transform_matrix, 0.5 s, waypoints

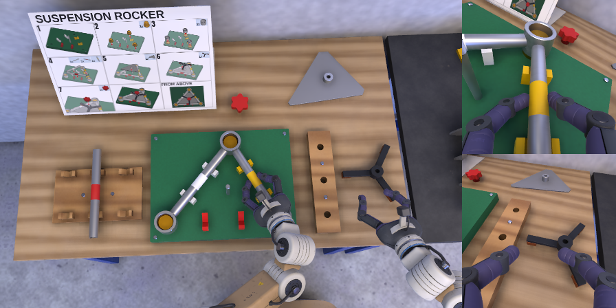R 503 -178 122, 79 15 -59, 19 -98 0, 45, tips 0 -31 146, 0 30 146. L 571 98 55, 78 28 -56, 49 -83 26, 16, tips 0 16 146, 0 -17 146. Base. Camera 321 171 1159, 28 -1 -96, -5 -100 0
right matrix: 0.579 0.192 0.792 0.503 0.116 -0.981 0.153 -0.178 0.807 0.003 -0.590 0.122; gripper: 0.045; thumb: 0.000 -0.031 0.146; index: 0.000 0.030 0.146
left matrix: 0.397 0.488 0.778 0.571 0.480 -0.833 0.277 0.098 0.783 0.263 -0.564 0.055; gripper: 0.016; thumb: 0.000 0.016 0.146; index: 0.000 -0.017 0.146
base: 0.000 0.000 0.000

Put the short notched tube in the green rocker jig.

right matrix: 0.579 0.192 0.793 0.503 0.117 -0.981 0.153 -0.178 0.807 0.004 -0.590 0.122
left matrix: 0.399 0.489 0.776 0.571 0.479 -0.832 0.278 0.098 0.782 0.261 -0.567 0.053; gripper: 0.027; thumb: 0.000 0.022 0.146; index: 0.000 -0.021 0.146
